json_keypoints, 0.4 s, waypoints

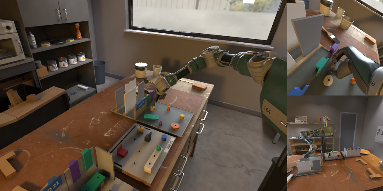R 440 -560 45, 24 -8 -97, -32 -95 0, 31, tips 15 24 124, 24 70 125, 7 70 124, -10 40 61, -21 40 55. Base. Camera 536 458 656, -2 -87 -49, -100 0 2
{"arm": {"points": [410.7, -550.0, 161.4, 447.7, -535.4, 45.4, 431.5, -583.9, 45.4], "thumb": [14.9, 23.8, 123.8], "index": [23.7, 69.6, 124.9], "middle": [6.5, 70.2, 124.4], "ring": [-9.8, 40.1, 61.1], "little": [-21.1, 40.0, 55.0]}, "base": [0.0, 0.0, 0.000]}

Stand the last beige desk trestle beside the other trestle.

{"arm": {"points": [407.1, -548.5, 175.6, 441.3, -540.0, 59.4, 429.9, -575.3, 59.3], "thumb": [15.9, 31.8, 122.9], "index": [22.8, 64.6, 124.9], "middle": [6.5, 66.2, 124.4], "ring": [-9.7, 40.6, 57.7], "little": [-21.3, 40.9, 52.3]}, "base": [-0.1, 0.2, 0.000]}
